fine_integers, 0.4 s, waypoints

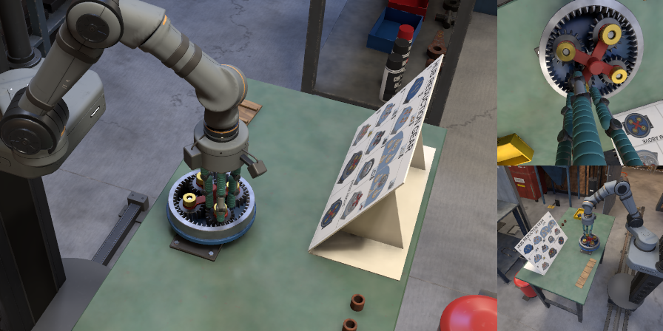R 508 -25 92, 0 0 -100, -38 92 0, 35. Base. Camera 858 -919 1135, -22 68 -70, 94 34 3
50832,-2463,9226,6108,-30798,67,3452,0,0,0

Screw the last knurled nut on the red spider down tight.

50756,-2523,12040,6071,-30803,49,7440,-4,14,2
